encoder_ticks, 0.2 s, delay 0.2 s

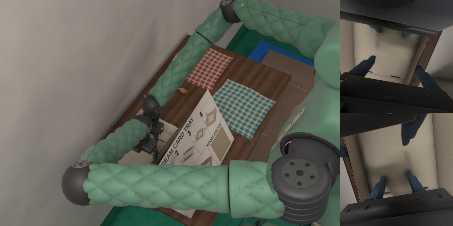R joints 71 29 -116 91 75 -43 -22, 694 -45 17, 0 26 -97, 100 0 0, 56. L joints 78 23 -123 96 71 -54 -10, 668 35 51, 1 0 -100, -100 5 -1, 110. Torso joints 934. Base. Camera 136 738 1534, 29 -51 -81, -87 -49 -1
2854,2382,733,3086,2903,1564,1798,56,2941,2314,648,3145,2853,1429,1933,110,934,0,0,2048

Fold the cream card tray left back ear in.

2848,2380,731,3080,2902,1568,1797,56,2958,2333,647,3181,2849,1421,1944,110,933,0,0,2048
